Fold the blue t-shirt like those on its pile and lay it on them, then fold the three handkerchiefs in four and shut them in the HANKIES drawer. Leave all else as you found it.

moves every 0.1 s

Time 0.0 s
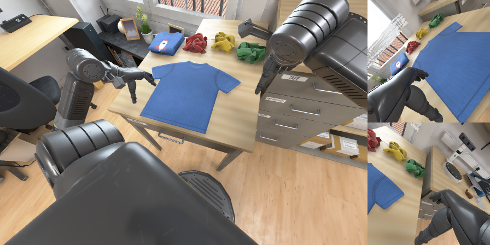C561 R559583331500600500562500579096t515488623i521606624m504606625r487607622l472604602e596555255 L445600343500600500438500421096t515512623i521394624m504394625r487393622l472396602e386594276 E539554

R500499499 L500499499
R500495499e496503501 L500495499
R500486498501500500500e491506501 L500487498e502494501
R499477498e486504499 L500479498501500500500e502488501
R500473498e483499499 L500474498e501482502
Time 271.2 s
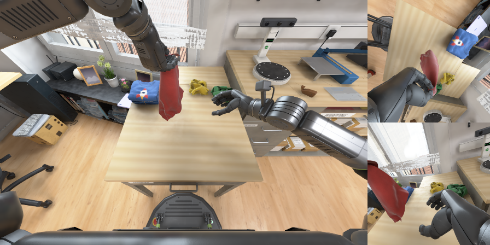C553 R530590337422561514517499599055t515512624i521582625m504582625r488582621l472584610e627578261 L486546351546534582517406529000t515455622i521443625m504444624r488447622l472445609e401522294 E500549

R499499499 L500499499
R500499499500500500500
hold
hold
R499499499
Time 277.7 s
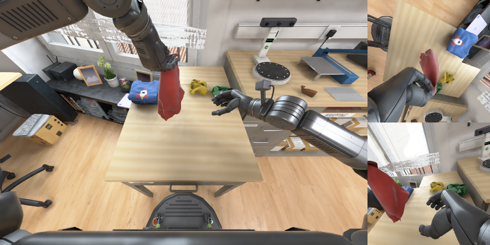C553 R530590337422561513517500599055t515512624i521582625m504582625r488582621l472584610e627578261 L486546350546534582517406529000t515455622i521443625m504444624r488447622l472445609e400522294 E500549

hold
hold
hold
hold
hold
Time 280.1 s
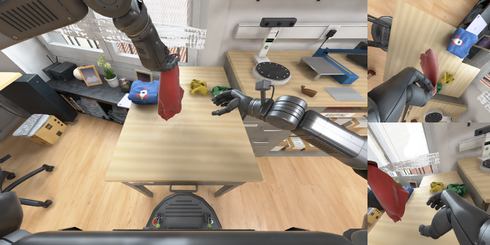C553 R530590337422561513517500599055t515512624i521582625m504582625r488582621l472584610e627578261 L486546350546534582517406529000t515455622i521443625m504444624r488447622l472445609e400522294 E500549

R499499505500497501500
R498499513500493503500
R497500521500489506500
R496499525500486507500
R495499527500485507500
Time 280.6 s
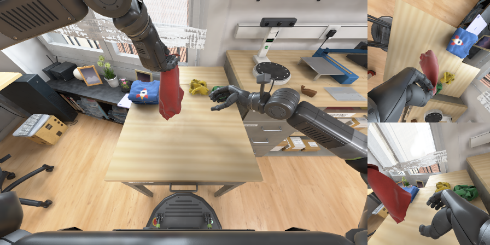C553 R529591345417556501502501600055t515512624i521582625m504582625r488582621l472584610e625578266 L486546350546534582517406529000t515455622i521443625m504444624r488447622l472445609e400522294 E500549

R493498527500485508500m500499500
R491498526500486508500
R489497525500486507500t500501500i500499500r500499500l501499500
R487498524499485507500
R485499524498485507500
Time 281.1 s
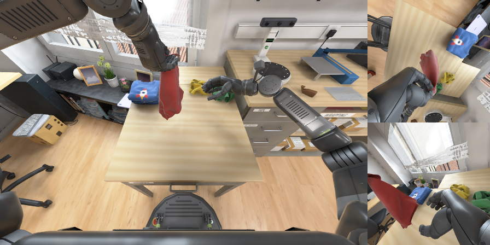C553 R524590358413544477475501597054t515512624i521581625m504581625r488582621l473584610e612585280 L486546350546534582517406529000t515455622i521443625m504444624r488447622l472445609e400522294 E500549

R482499523498485507500
R479499523498485507500t500501500
R477499522497486507500
R476499520497486507500
R478500516498489506500
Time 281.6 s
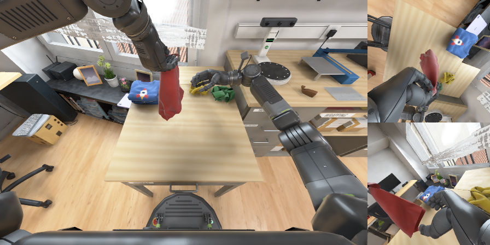C553 R514589369418530451449500586053t515513624i521581625m504581625r488581621l473583610e588586298 L486546350546534582517406530000t515455622i521443625m504444624r488447622l472445609e400522294 E500549

R483500512498492504500
R491499506499496502500
hold
hold
hold
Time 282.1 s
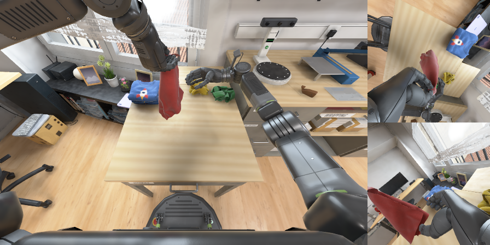C553 R509589372421526444442499582053t515513624i521581625m504581625r488581621l473583610e578583303 L486546350546534582517406529000t515455622i521443625m504444624r488447622l472445609e401522294 E500549

hold
hold
hold
R501499499
hold
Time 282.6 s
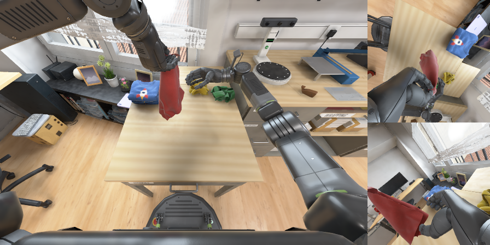C553 R509589372421526445443500582053t515513624i521581625m504581625r488581621l473583610e578583303 L486546350546534582517406529000t515455622i521443625m504444624r488447622l472445609e401522294 E500549

hold
hold
hold
hold
hold
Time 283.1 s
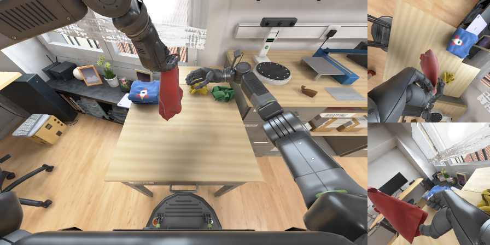C553 R509589372421526445443500582053t515513624i521581625m504581625r488581621l473583610e578583303 L486546350546534582517406529000t515455622i521443625m504444624r488447622l472445609e401522294 E500549

hold
hold
hold
L500499497499497500500
L501499495498493500500
L502498494497489501500
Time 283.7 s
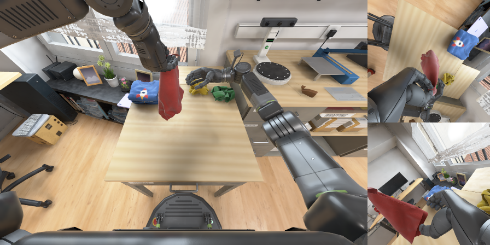C553 R509589372421526445443500582053t515513624i521581625m504581625r488581621l473583610e578583303 L486546349542535583516406532000t515455622i521443625m504444624r488447622l472445609e402521294 E500549

L503498493496486501500e515485502
L503498492495484501500
L502498492495484501500
L502498493496485501500
L502498493496485501500
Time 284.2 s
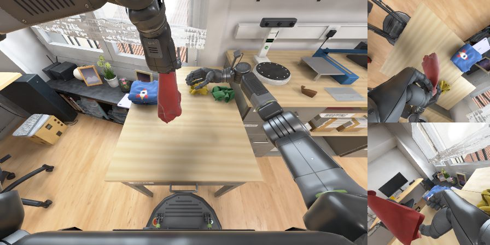C553 R509589372421526445443499582053t515513624i521581625m504581625r488581621l473583610e577583304 L486547347518543588507410542000t515455622i521443625m504444624r488447622l472445609e410515296 E500549

L502498493496484501500
L503498494496484501500
L503498495495485500500
L502498495493486499500
L501498496491489498500
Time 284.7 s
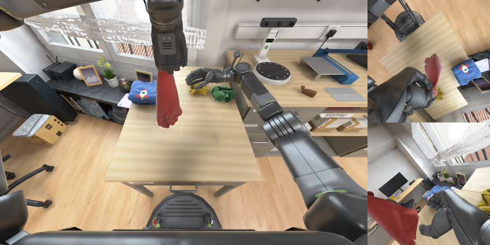C553 R509589372421526445443499582053t515513624i521581625m504581625r488581621l473583610e577583304 L486546344493552585495414551000t515456622i521443625m504444624r488447622l472445609e419511298 E500549

L500497497489491496500
L500497497487492494500
L501498497487492494500e506502503
L501498498488492494500
L501497498488492495500
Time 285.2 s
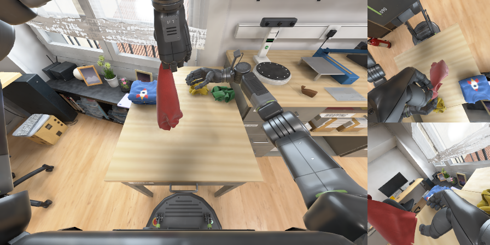C553 R509589372421526445443499582053t515513624i521581625m504581625r488581621l473583610e577583303 L487546342487570570478429567000t515456622i521443625m504444624r488447622l472445609e423512299 E500549

L502498498487492495500
L502498498487492494500
L501498499487491494500
L501498499487492494500
L502498498487492495500
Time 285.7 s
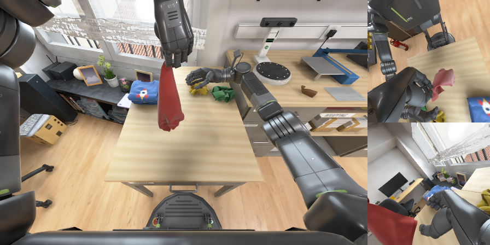C553 R509589372421526445443499582053t515513624i521581625m504581625r488581621l473583610e577583303 L488546341486586549461450577000t515456622i521443625m504444624r488447622l472445609e426515302 E500549

L502497498488492495500
L502498498488492495500e506505504
L502499499488492494500
L502499499487492494500
L502499498487492494500
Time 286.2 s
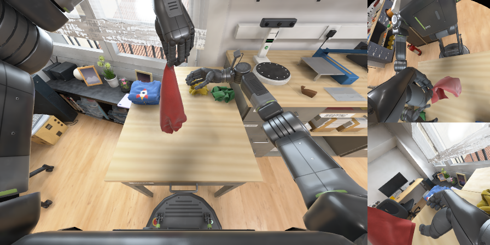C553 R509589372421526445443499582053t515513624i521581625m504581625r488581621l473583610e577583303 L489546340489596526445473579000t515456622i521443625m504444624r488447622l472445609e429519304 E500549

L502498498488491495500
L502498498488491495500
L501499497487493493500
L501499497487495492500e499510503
L501500497488497491500
